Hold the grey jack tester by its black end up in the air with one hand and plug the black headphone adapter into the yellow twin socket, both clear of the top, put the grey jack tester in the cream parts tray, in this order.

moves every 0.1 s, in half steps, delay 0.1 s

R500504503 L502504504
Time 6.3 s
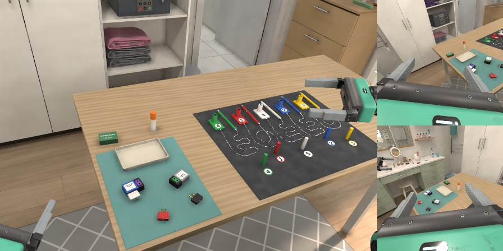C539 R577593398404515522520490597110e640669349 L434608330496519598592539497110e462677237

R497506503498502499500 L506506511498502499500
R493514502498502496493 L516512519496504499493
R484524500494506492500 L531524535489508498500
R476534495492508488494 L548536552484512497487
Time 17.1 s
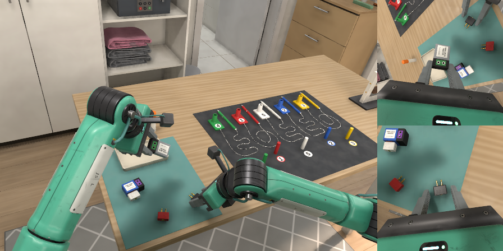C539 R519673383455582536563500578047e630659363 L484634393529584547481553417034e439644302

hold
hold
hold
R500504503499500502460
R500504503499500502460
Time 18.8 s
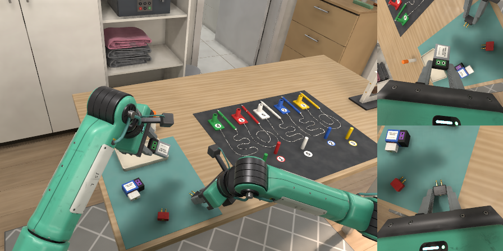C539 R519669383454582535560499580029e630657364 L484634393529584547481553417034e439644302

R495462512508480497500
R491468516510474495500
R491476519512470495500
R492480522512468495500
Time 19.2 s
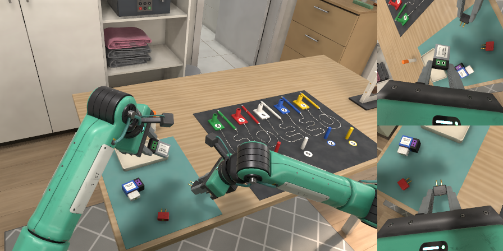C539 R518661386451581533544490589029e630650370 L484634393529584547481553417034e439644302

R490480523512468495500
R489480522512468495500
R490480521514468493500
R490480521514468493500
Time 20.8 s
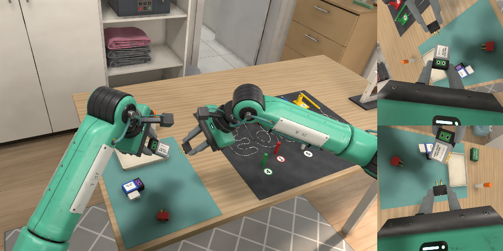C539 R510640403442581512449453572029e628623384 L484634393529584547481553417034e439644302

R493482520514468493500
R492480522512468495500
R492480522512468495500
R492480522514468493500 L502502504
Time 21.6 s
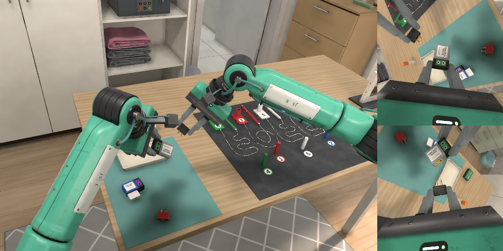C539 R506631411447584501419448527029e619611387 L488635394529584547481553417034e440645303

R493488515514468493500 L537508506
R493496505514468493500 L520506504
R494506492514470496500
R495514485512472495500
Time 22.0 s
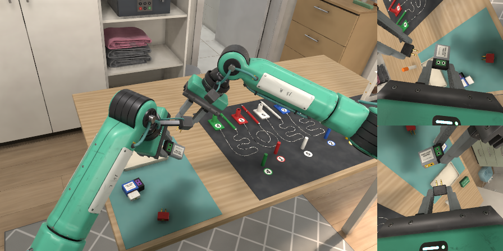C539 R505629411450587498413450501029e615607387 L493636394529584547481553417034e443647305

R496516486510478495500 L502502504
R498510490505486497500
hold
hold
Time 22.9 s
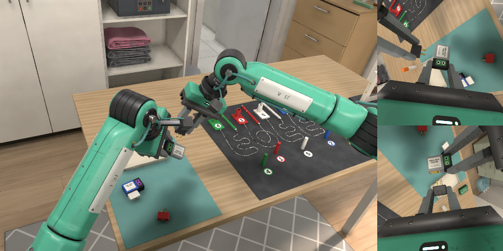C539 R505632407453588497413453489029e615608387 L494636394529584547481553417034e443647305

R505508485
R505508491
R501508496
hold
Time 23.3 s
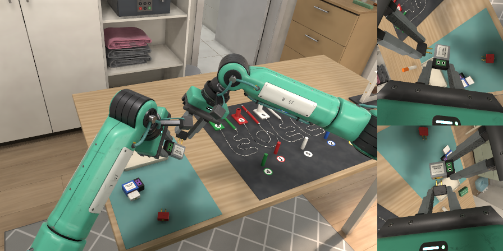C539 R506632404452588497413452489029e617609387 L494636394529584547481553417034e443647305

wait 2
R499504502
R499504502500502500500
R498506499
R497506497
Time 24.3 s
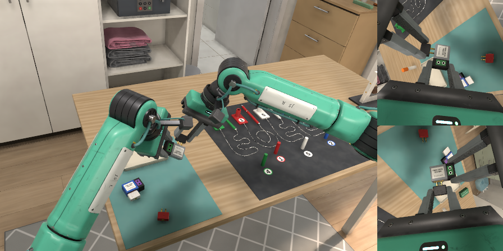C539 R505634402451587498413452490029e618610387 L494636394529584546481552417034e443646305

R495512488495502503500
R495512488495502503500
R495514485492502503500 L502498507504500498500
R493514483492500503500
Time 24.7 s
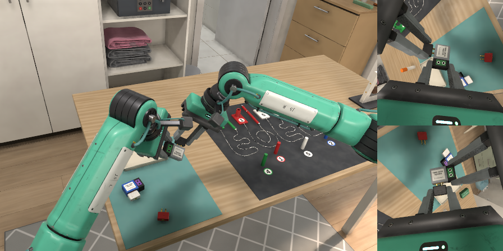C539 R505635400450587498414450492029e619612387 L493636393529585545480551416034e443646305

R493514483493500505500 L504498511
R492514482
R490514484493498502500
R492510488
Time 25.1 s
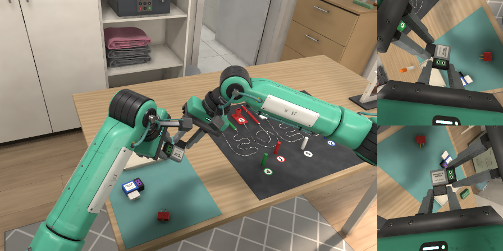C539 R505636398448585497415448496029e620614386 L493636393529585544478551417035e443646305

hold
hold
R494506492497496500500
R496504499498494499500
R498500506501494498500
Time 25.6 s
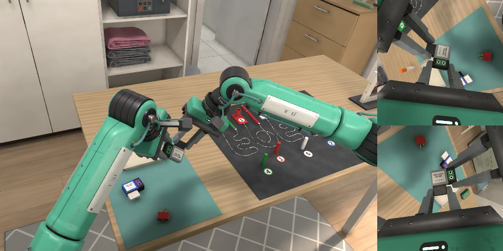C539 R505636399448586497415448496029e620613386 L493636393529585544479551417034e443646305

R499496510504496498500
R501494514504496498500
R501496514504496498500
hold
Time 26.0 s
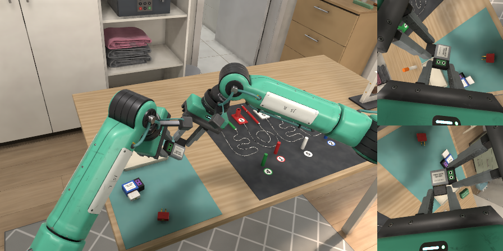C539 R505635400450586498414450492029e619612387 L494635394529583548481554418034e443647305

hold
hold
R500502506e510500501
R500504503499502502510
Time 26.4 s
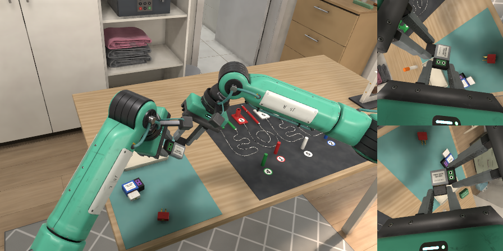C539 R505635400450587498414450491029e619612387 L494635394529583548482554418034e443647305

R499504502499502502506
hold
hold
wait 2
R499502504
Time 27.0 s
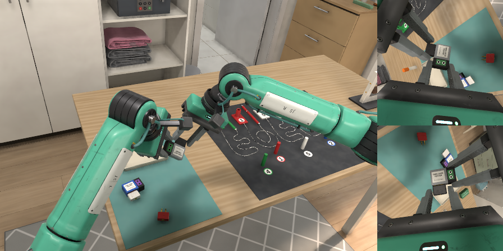C539 R505635400450586498414450492035e619613386 L494636394529583547481553418034e443647305

R502496507
R506490511500498500503
R513478519500500500503
R522472524499502502504 L498504506498498499500
R537470521495504503500 L493508515495496493500
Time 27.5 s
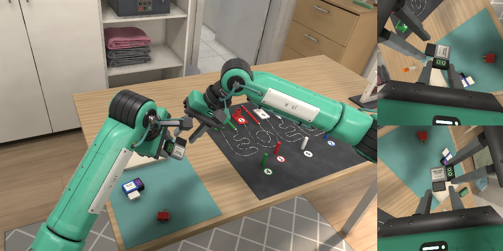C539 R507631402450586498414450492037e621610387 L494636394529583547481553417034e443647305

R552470516489508506511 L486514525491492489500
R573472513485512511500 L477522536488486484500
R587476507482514511507 L469528545484482478500
R584478504482514511500 L465530549484482476500e510506506
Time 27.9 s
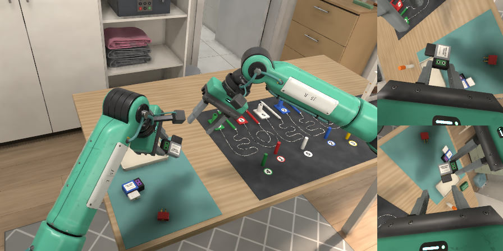C539 R521624405444583495417444503058e636612387 L489639399535584543493548412034e445647307

R571482503482514511500 L464530551484480476500e512506510
R547490504486508507500 L464532551483480477500
R521498503493504502500 L464532551481480476500
R505500504 L465538546483480474500
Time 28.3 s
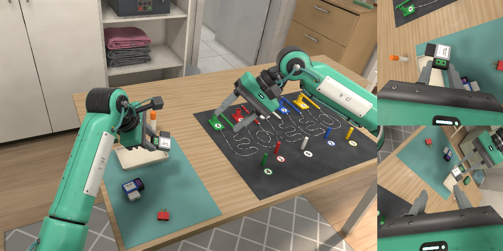C539 R534620405438578492422440515058e647614385 L482646410544581537514535407034e449647312

R499502504500500500500 L469544542484480476500
L472550539483480477500
L476552537481480476500
L477552536484480476500
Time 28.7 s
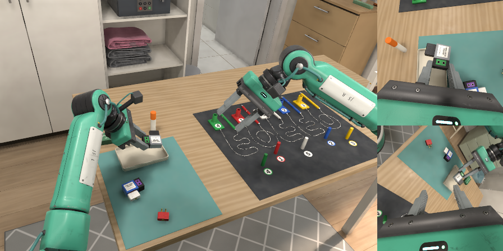C539 R534620405438578492422440516058e648614385 L476654417553577534531520407034e452646315

L478548534486482477500e513508503
L482538527488486484500e510508501
R500504503 L489526519492492491500
L492514512
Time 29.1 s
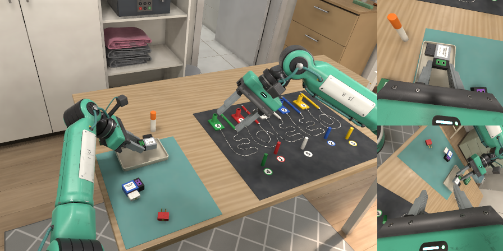C539 R534620405438578492422440516058e648614385 L472664423562571533545501411034e457645320

L496506507498498499500
hold
hold
hold
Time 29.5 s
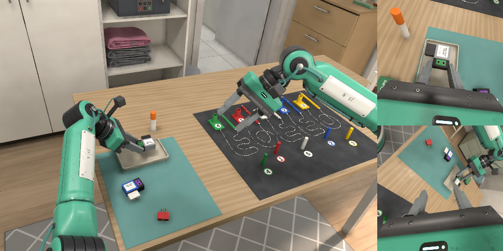C539 R534620405438578492422440516058e648614385 L471665424562571533547500411034e457645321

hold
L498504506
L496504507
hold
L498504506
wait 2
L497510503
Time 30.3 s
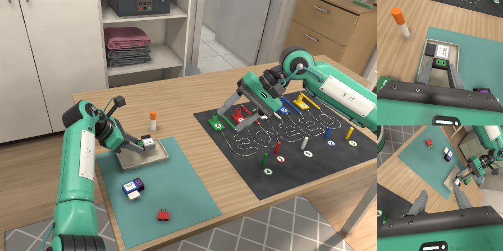C539 R534620405438578492422440516058e648614385 L471665424563571533546500411034e457645321

L496518502
L494526500501498498500
L494530498
L496530499
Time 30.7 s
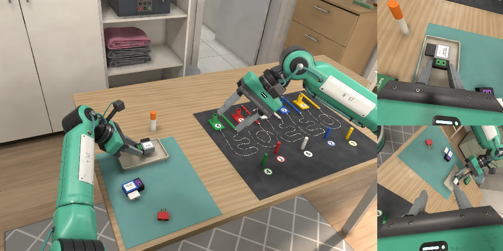C539 R534620405438578492422440516058e648614385 L470669423563570534547500412034e457647319

L496524502
L499516504
L498510506
L498508506
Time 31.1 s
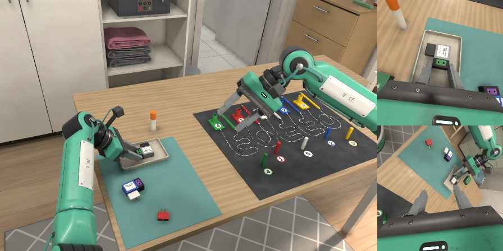C539 R534620405438578492422440516058e648614385 L470672423563570534547500412034e457648318

L498508506500500500512
hold
hold
hold
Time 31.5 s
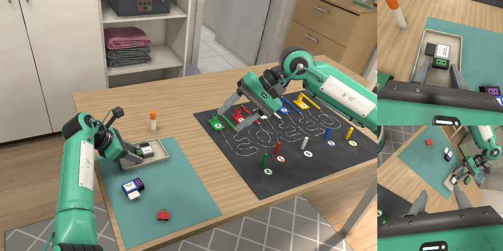C539 R534620405438578492422440516058e648614385 L470673423563570534547500412046e457648318

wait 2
L495496503
L492486501500500500503
L487470499
L484458497500500500503
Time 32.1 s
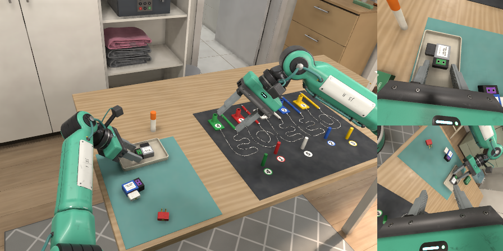C539 R534620405438578492422440516058e648614385 L469670422562570534547500412049e456647318

L476450495
L468446491498500499508e472494481
L458438487e469488481
L451432486500500500507e463482481
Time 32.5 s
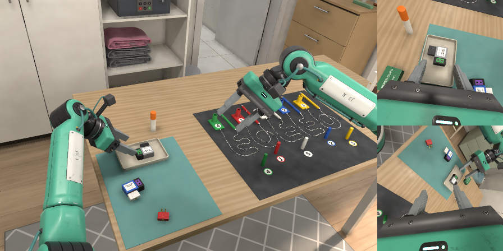C539 R534620405438578492422440516058e648614385 L463658419563570534547500412060e451643317

L447430485
L452436485500500500503
L463454491
L476472497
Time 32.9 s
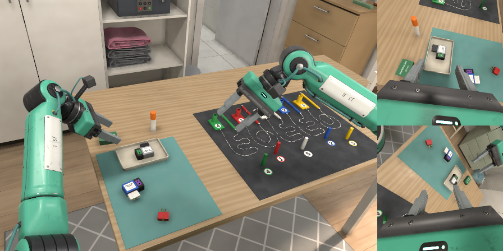C539 R534620405438578492422440516058e648614385 L453642415562570535548501412070e445636317

L486488501
hold
hold
hold
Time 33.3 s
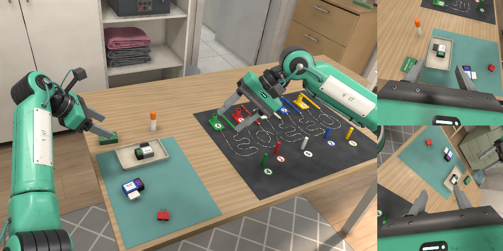C539 R534620405438578492422440516058e648614385 L451639414562570534548501412070e444635317

hold
hold
hold
hold
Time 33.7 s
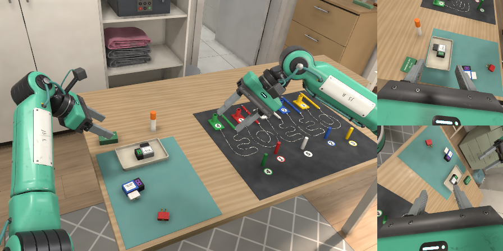C539 R534620405438578492422440516058e648614385 L451639414562570534548501412070e444635317

hold
hold
hold
hold
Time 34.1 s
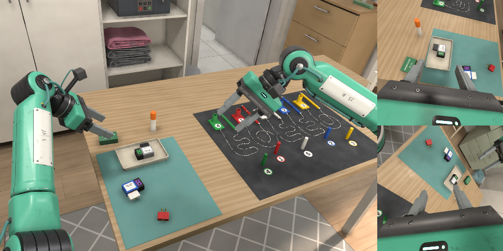C539 R534620405438578492422440516058e648614385 L451639414562570534548501412070e444635317

done
